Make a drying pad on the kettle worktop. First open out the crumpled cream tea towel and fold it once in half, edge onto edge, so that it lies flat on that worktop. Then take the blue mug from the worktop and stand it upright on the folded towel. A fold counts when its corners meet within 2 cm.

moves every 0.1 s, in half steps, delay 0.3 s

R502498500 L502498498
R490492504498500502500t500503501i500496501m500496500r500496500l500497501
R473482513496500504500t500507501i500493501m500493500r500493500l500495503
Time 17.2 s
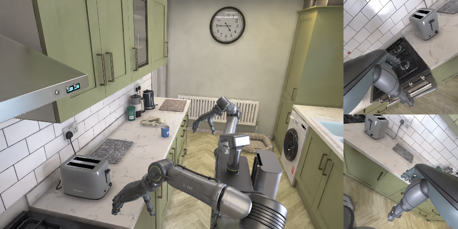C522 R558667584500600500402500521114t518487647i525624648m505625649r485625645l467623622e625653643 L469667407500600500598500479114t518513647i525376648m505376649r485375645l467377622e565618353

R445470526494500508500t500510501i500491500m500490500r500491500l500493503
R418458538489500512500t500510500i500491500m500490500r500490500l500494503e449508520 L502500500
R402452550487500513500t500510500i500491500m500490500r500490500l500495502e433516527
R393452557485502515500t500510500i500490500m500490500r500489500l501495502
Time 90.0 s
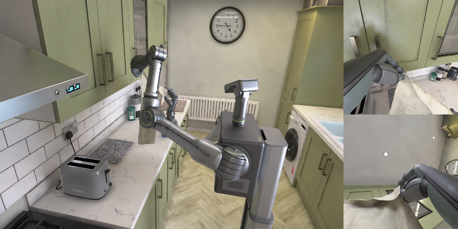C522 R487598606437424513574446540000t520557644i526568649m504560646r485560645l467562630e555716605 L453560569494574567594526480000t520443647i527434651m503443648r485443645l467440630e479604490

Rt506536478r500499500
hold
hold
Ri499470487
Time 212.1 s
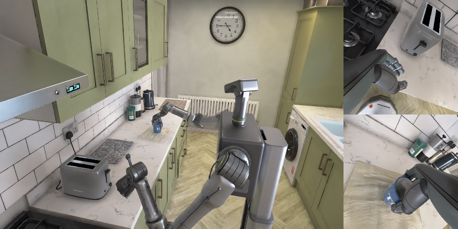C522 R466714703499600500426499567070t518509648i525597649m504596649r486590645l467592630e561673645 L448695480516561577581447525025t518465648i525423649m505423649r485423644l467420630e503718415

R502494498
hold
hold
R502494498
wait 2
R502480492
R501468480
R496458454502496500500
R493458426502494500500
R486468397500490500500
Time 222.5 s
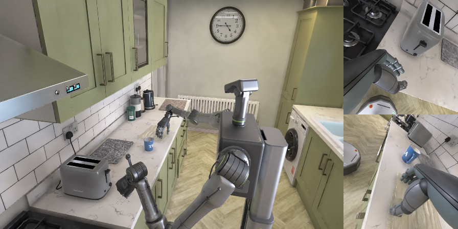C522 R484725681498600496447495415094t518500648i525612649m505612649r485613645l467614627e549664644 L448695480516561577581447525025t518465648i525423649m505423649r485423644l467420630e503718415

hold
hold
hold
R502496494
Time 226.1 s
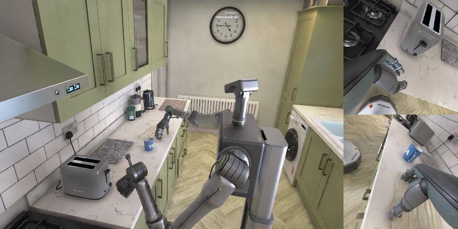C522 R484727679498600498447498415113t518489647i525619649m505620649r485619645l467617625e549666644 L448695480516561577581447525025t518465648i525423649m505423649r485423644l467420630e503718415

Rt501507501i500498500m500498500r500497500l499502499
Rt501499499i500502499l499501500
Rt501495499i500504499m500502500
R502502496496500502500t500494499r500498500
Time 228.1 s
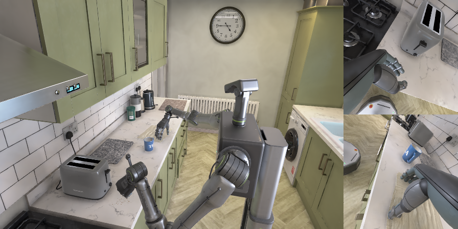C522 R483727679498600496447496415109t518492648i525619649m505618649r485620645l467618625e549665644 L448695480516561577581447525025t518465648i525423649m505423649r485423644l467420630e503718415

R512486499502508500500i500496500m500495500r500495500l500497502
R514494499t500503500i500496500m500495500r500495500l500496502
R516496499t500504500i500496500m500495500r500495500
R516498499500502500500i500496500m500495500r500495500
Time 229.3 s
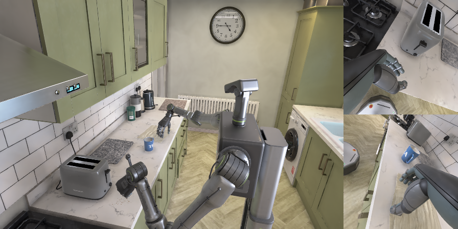C522 R487723680498600497444496417086t518504649i525607649m505607649r486608645l467609629e556667646 L448695480516561577581447525025t518465648i525423649m505423649r485423644l467420630e503718415

Rt500503500i500499500m500499500
R500500498500504500500t500495500i500504500m500502501
R498506500498508500500t500497500
R496510500498510500500
R498512498
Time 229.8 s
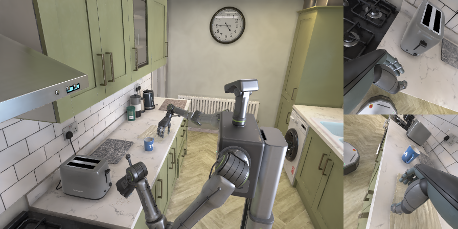C522 R487723680498600497444496417079t518508648i525604649m505605649r486608645l467609629e556667646 L448695480516561577581447525025t518465648i525423649m505423649r485423644l467420630e503718415

R500512496
R502510496
R502506496
R502502496
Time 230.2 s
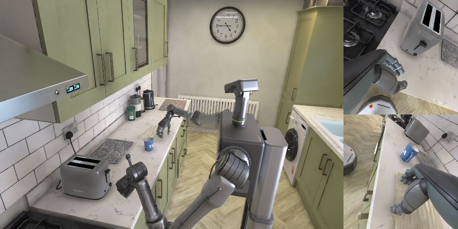C522 R486725681498600496441496420084t518505648i525607649m505606649r486608645l467609629e555667646 L448695480516561577581447525025t518465648i525423649m505423649r485423644l467420630e503718415

R502500496
hold
hold
hold
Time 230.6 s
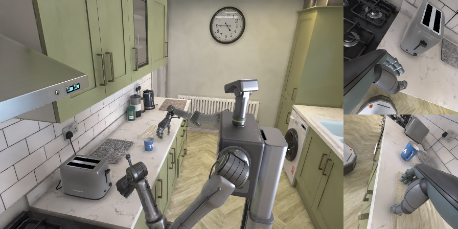C522 R486727681498600496440496420084t518505648i525607649m505606649r486608645l467609629e555668645 L448695480516561577581447525025t518465648i525423649m505423649r485423644l467420630e503718415

hold
R500498494t500497500i500502500m500503500r500502500l500502499
R500500492502502500500
R498500490t500494500i500504500m500504500r500504500l500504498
R498498490i500502500m500502500r500502500
R498498490t500493499i500505500m500504500r500504500l499507497
R498498490i500503500l499506498
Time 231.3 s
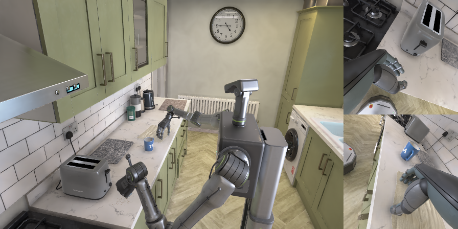C522 R485727680498600497440496420088t518503648i525609649m505609649r486610645l468608629e555668645 L448695480516561577581447525025t518465648i525423649m505423649r485423644l467420630e503718415

R496498490498500502500t501492499i500505500m500505500r500505500l499508497
R498498490
R498498492
hold
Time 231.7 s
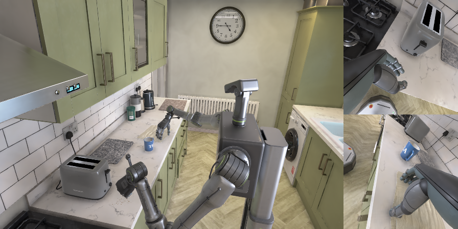C522 R485727679498600498440497420100t517496648i525613650m505613649r485614645l467613627e556669645 L448695480516561577581447525025t518465648i525423649m505423649r485423644l467420630e503718415

Rt500501501
hold
Rt500503501
hold
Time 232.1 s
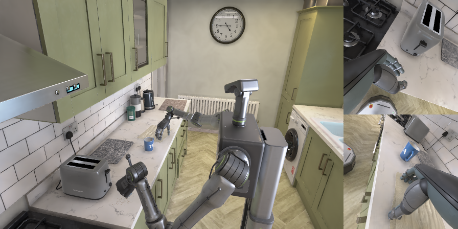C522 R484727679498600497440496420108t518491647i525617649m505616649r485617645l467616626e556669645 L448695480516561577581447525025t518465648i525423649m505423649r485423644l467420630e503718415

Rt500504500
hold
Rt500504501
Rt500504501
hold
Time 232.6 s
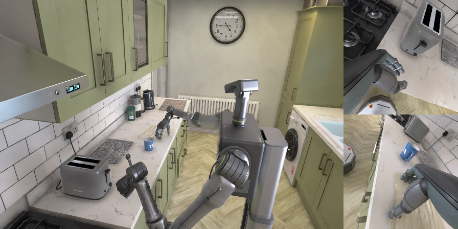C522 R484727679498600497440496420106t518493648i525617649m505616649r485617645l467616626e556669645 L448695480516561577581447525025t518465648i525423649m505423649r485423644l467420630e503718415

R502500496500500500500
R502502494t501501500i500501500m500502500r500502500l500502499
R500502492
R500500492t501499501i500503500m500503500r500503500l500504498
R498500492t501499501
R500500492t501498500i500502500m500503500r500502500
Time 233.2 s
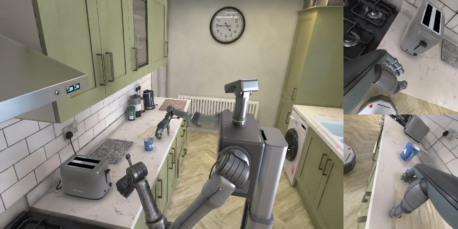C522 R484727679498600497440497420106t518494648i525617649m505617649r485618645l467616626e556670645 L448695480516561577581447525025t518465648i525423649m505423649r485423644l467420630e503718415

R500502492t501498500i500502500m500503500r500502500l500502499
Rt501496499i500503499m500504500r500504500l500502499
R500502494t501496499
hold
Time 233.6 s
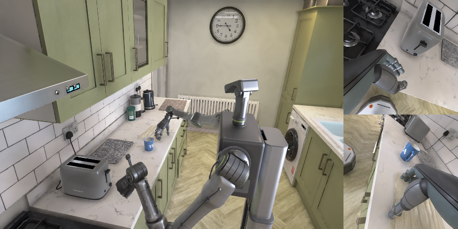C522 R483727678498600498440497420112t518491648i525621649m505620649r485621645l467620624e556670645 L448695480516561577581447525025t518465648i525423649m505423649r485423644l467420630e503718415

hold
hold
hold
Rm500501499
hold
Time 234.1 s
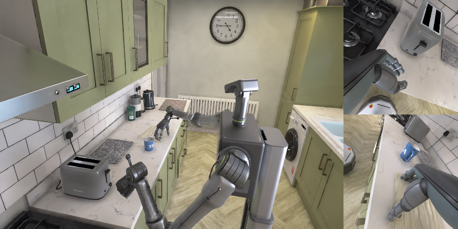C522 R483727677498600497440497420114t518487647i525619650m505623649r485624645l467622623e556670645 L448695480516561577581447525025t518465648i525423649m505423649r485423644l467420630e503718415

hold
Rt500501500
R504496496i500505498
R504488496i500506498
R502480496t500504501i500504498m500498500r500498500l500499500
R502474496i500502499
R504476498t500505501i500499499m500496500r500498500l500499501
R506482500t500506502i500502500m500498501r500496500l500497502
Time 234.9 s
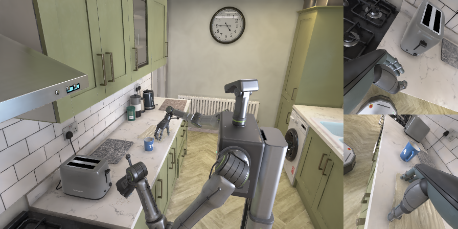C522 R483727677498600497440497420114t518488647i525621649m505624649r485624645l467622623e556670645 L448695480516561577581447525025t518465648i525423649m505423649r485423644l467420630e502718415

R508490504t500518503i500497501m500495501r500494500l500496502
R508494504t500503500i500502499r500499500l500501499
R508496506i500498499m500495500r500498500l500501500
R510494506t500495498i500496499m500496500r500496500l500498501
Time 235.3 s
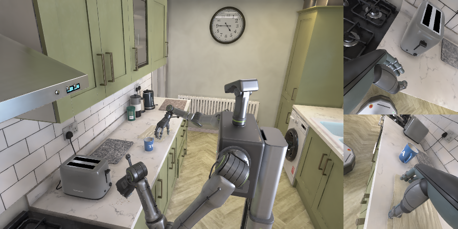C522 R483724677498600497440496420108t518493648i525617651m505620649r485621645l467620624e557669646 L448695480516561577581447525025t518465648i525423649m505423649r485423644l467420630e503718415

R510494506502500500500t500500499i501497498m500496500r500496500l500495503
R510494504t500503500m500495500r500496500l500495502
R508496504t500504500i500502499r500496500l500495502
Ri500499500r500496500l500500501
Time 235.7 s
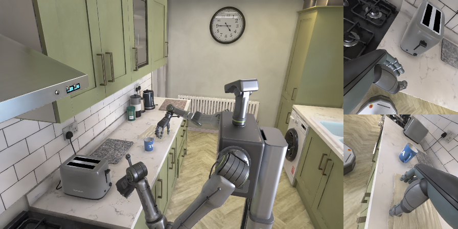C522 R484724679498600497440496420099t518497648i524613652m505615649r485616645l467618625e557668646 L448695480516561577581447525025t518465648i525423649m505423649r485423644l467420630e503718415

Rt500509501i500495501m500498500l500499501
Rt500519500i500488500m500495499
Rt500499500i500500499m500499500l501500500
Rt500492499m500501500l500499500
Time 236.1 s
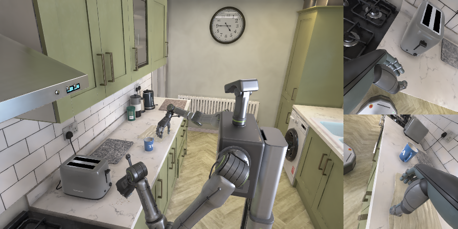C522 R485723680498600498440497420091t518502648i525611650m505610649r485611645l467613627e557668646 L448695480516561577581447525025t518465648i525423649m505423649r485423644l467420630e503718415

hold
Rm500501500
Rl500499501
Rl501498501
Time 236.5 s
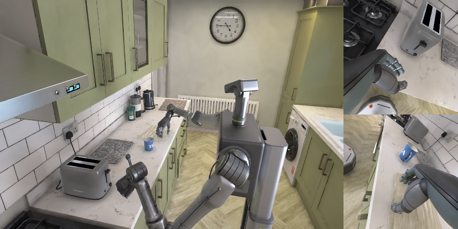C522 R485723680498600498440497420084t518506649i525607649m505608649r485610645l467612628e557668646 L448695480516561577581447525025t518465648i525423649m505423649r485423644l467420630e503718415

Rl500500501
hold
hold
R504504502500498500500t500501500i500499500m500499500r500498500
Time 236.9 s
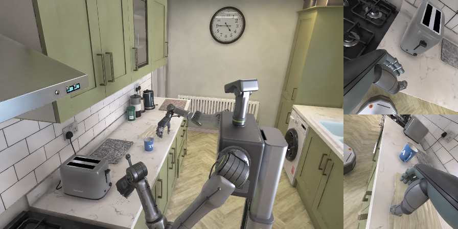C522 R485723680498600498440497420089t518502648i525609649m505609649r485610645l467610628e557668646 L448695480516561577581447525025t518465648i525423649m505423649r485423644l467420630e503718415

R508512504502496498500
R506514504l500501500
R506514500
R504510498500498500500
R504508496
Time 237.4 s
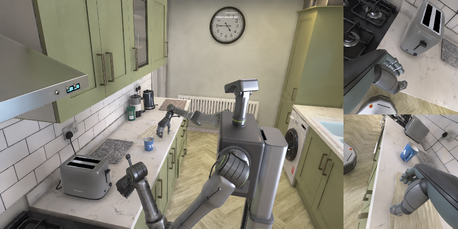C522 R486725681498600498441497420087t518503648i525608649m505608649r486609645l467610629e556667646 L448695480516561577581447525025t518465648i525423649m505423649r485423644l467420630e503718415

R502504496
R502502494t500499500i500501500m500502500r500502500l500501500
R500500494
R500500494t500499500
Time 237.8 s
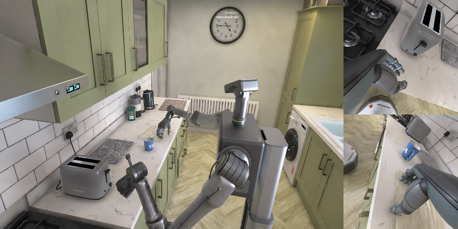C522 R486727682499600498442497419087t518503648i525608649m505608649r486608645l467611628e554667645 L448695480516561577581447525025t518465648i525423649m505423649r485423644l467420630e503718415

R500500492t500497500i500503500m500503500r500502500l500502499
R500500492t500498500i500501500m500502500r500501500
R500500492t500496500i500503500m500505500r500503500l500504498
R500500492t500498500i500501500m500504500r500501500l499504499
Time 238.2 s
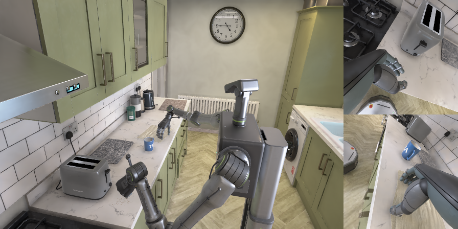C522 R486727681499600498442498419089t518502648i525609649m505609649r485610645l467610629e553667645 L448695480516561577581447525025t518465648i525423649m505423649r485423644l467420630e503718415

R498500492t500495500i500504500m500507500r500503500l499506498
R498500492t500497500i500502500m500504500r500501500l499504498
R498500492t499494500i500504500m500506500r500504500l500504498
R500500492i500502500
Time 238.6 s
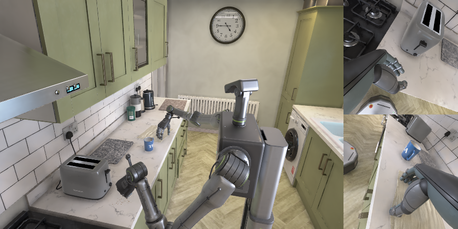C522 R485727680499600498442498419098t518498648i525612649m505614649r485613645l467614627e554668645 L448695480516561577581447525025t518465648i525423649m505423649r485423644l467420630e503718415

R500500492t499495499i500503500m500505500r500504500l499506497
R500502492498500502500t500495499i500503500m500505500r500504500l499505498
R500502492i500503500
R500500492t500496499i500502500m501503499r500502500l500505498
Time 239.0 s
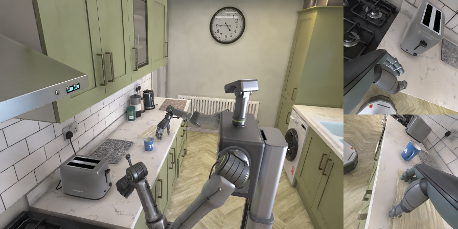C522 R484727680499600498442498419107t517493648i525616649m505619649r485617645l467615627e554668645 L448695480516561577581447525025t518465648i525423649m505423649r485423644l467420630e503718415

Rt501497499i500502500m501503499r500502500
R502500494i500502500m500501500r500503499l500503499
R502500494t501498499i500502500l500502499
R502500492t501500500m500498501r500501500
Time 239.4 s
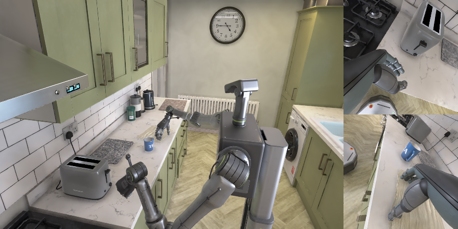C522 R484727679498600498442497419114t517488647i525620649m505624649r485620645l467619624e554669645 L448695480516561577581447525025t518465648i525423649m505423649r485423644l467420630e503718415

R502500492t501498499i500502499m500501500r500503500l500502499
R502500492t501499499m500501500
Rm500502500
Rt501502500
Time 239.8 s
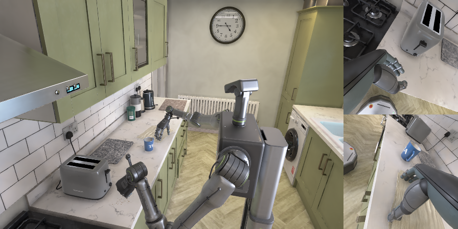C522 R484728678498600498442497419114t518486646i526623649m505623649r485623645l467621623e554669645 L448695480516561577581447525025t518465648i525423649m505423649r485423644l467420630e503718415

Rt501504501
Rt501505501
Rt501506502
hold
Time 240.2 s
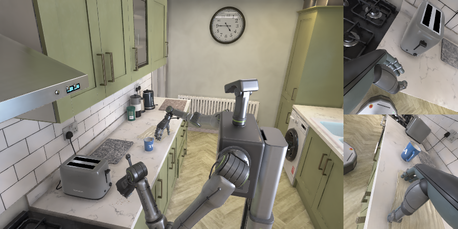C522 R484728678498600497442497419114t518486645i526624648m505625649r485625645l467623622e554669645 L448695480516561577581447525025t518465648i525423649m505423649r485423644l467420630e503718415

Rt500504501
R502500496
Rm499501500
hold
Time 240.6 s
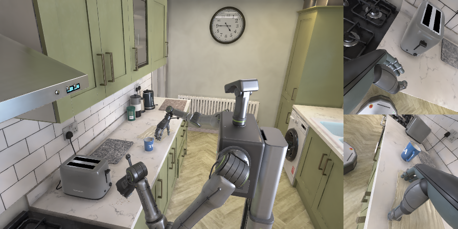C522 R484728678498600498442497419114t519489646i526624648m505625649r485625645l467623622e554669645 L448695480516561577581447525025t518465648i525423649m505423649r485423644l467420630e503718415

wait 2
Rt499502501m500500501
hold
Rm500499500
Rt499502500
Rm501500500
hold
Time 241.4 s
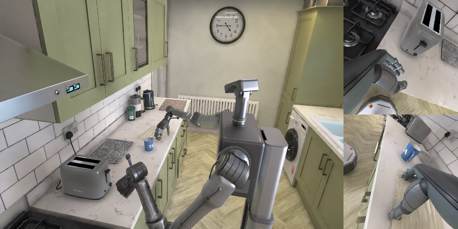C522 R484727678498600498442497419114t519490647i526624648m504625649r485625645l467623622e554669645 L448695480516561577581447525025t518465648i525423649m505423649r485423644l467420630e503718415

Rm501499500
hold
hold
hold
hold
hold
hold
Rm500499500
hold
hold
Rm499500500
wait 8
Rm501500500
hold
Rt500501500
hold
hold
Rt500501501
Rt500502501
hold
Rt500501500
hold
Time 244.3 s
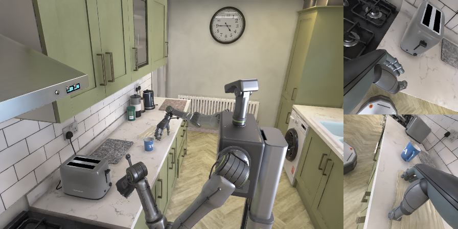C522 R483728678498600498442497419114t518490646i526624648m505625649r485625645l467623622e554669645 L448695480516561577581447525025t518465648i525423649m505423649r485423644l467420630e503718415

Rm499500500
hold
hold
Rm500500501
hold
hold
hold
hold
hold
hold
Rm500500499
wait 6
Rm501500500
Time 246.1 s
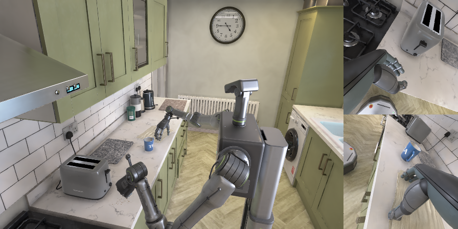C522 R483728678498600498442497419114t518490647i526624648m505625649r485625645l467623622e554669645 L448695480516561577581447525025t518465648i525423649m505423649r485423644l467420630e503718415

Rt501501501
R502496496
R502488496
R504480496m500500501
R504474498
R506470504500506502500t499506501i499493501m499496500r500497500l500498501
R505468518500516502500t499509501i499489502m499493500r500493500l500496502
R506470534500528500500t499511501i500488501m500490500r500491500l500494503
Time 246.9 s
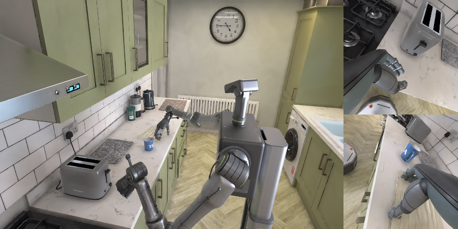C522 R483727678498600498442497419114t519491647i526624648m505625649r485625645l467623622e555669645 L448695480516561577581447525025t518465648i525423649m505423649r485423644l467420630e503718415

R508476546498538500500t499511500i500489500m500490500r500490500l500494503
R510480554498544500500t500509500i500490500m500489500r500490500
R510484556500546500500t500509500i500490500m500490500r500490500l500495502
R509486558500546502500t500504500i500490500m500490500r500490500l500494503
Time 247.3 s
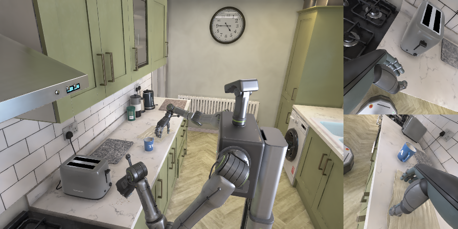C522 R484722681498600498436497423097t518500649i525613650m505618649r485618644l467618625e557667647 L448695480516561577581447525025t518465648i525423649m505423649r485423644l467420630e502718415

R511488559500548502500t500502500i500496500m500490500r500489500l500493503
R511492559500548500500t500501500i500497500m500495500r500495500l500492502
R511494559502548500500i500498500m500495500r500495500l501493501
R511494561502546500500t500502500l500495500
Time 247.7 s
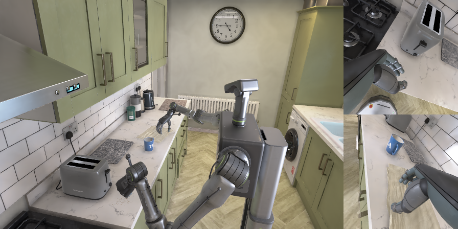C522 R485720692497600497417496445071t518511649i525598649m505602649r485603644l467610628e562664649 L448695480516561577581447525025t518465648i525423649m505423649r485423644l467420630e503718415

R511496559504546500500m500498500l500496500
R513498559506546500500t500503500
R513502561508546500500t500500499i500499500
R513502561508546500500t500507499i500495499m500498499
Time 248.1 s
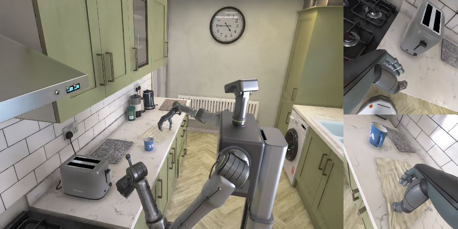C522 R486719701497600498406496466066t518512649i525596649m505596649r485597644l467602630e564663650 L448695480516561577581447525025t518465648i525423649m505423649r485423644l467420630e503718415

R515504561508546500500t500501500i501500500m500500499
R513506559508546500500i500502500m500501500
R514506555506544500500
R512504547506538500500
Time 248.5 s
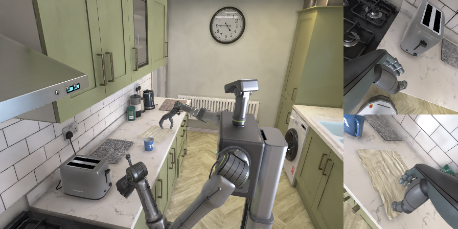C522 R488720711497600501400497492062t518515648i525594649m505595649r485597644l467599630e568663651 L448695480516561577581447525025t518465648i525423649m505423649r485423644l467420630e503718415

R510504536506530500500
R507502526504522500500
hold
hold
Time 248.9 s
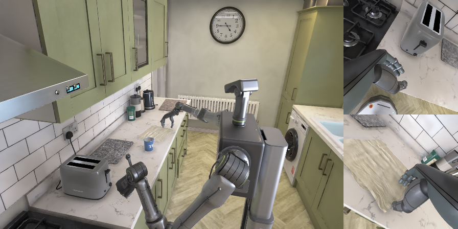C522 R490721721498600505401497517063t518515648i525596649m505596649r485597644l467599630e569663652 L448695480516561577581447525025t518465648i525423649m505423649r485423644l467420630e503717415

hold
R502496496502500500500
hold
hold
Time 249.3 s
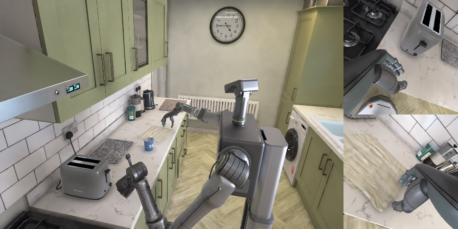C522 R491722725498600506403497526063t518515648i525596649m505596649r485597644l467599630e569663651 L448695480516561577581447525025t518465648i525423649m505423649r485423644l467420630e503717415

hold
R504506494502488502500
R506516492504478502500
R506522492504478502500
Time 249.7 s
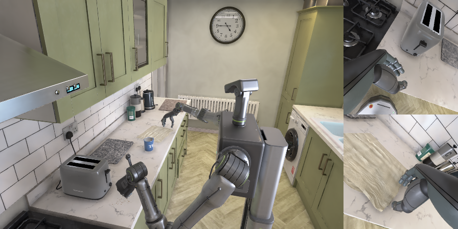C522 R491722725498600507403497526063t518515648i525596649m505596649r485597644l467599630e569663651 L448695480516561577581447525025t518465648i525423649m505423649r485423644l467420630e503718415

R504522494
R504518494
R502514494
R502508494
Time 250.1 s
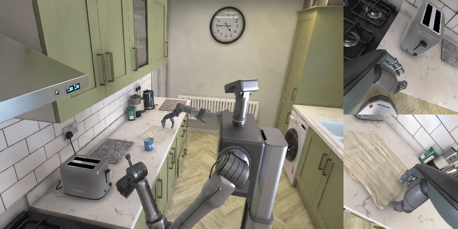C522 R491725725497600508401495516063t518515648i525596649m505596649r485597644l467599630e567663651 L448695480516561577581447525025t518465648i525423649m505423649r485423644l467420630e503718415

R502506496
hold
R502508496
R502508496500500500500
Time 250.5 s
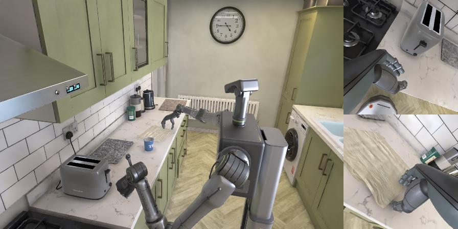C522 R491727725497600509401495515063t518515648i525596649m505596649r485597644l467599630e565664650 L448695480516561577581447525025t518465648i525423649m505423649r485423644l467420630e503717415

Rt500501500
hold
hold
R504498496
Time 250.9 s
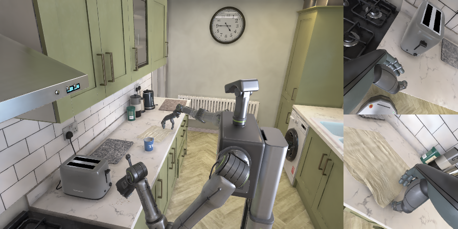C522 R491727725497600508401496515063t518515648i525596649m505596649r485597644l467599630e564663650 L448695480516561577581447525025t518465648i525423649m505423649r485423644l467420630e503718415

R502490496
R498484498500500498500
R492482500500500494500
R488484499500500494500
R486492497
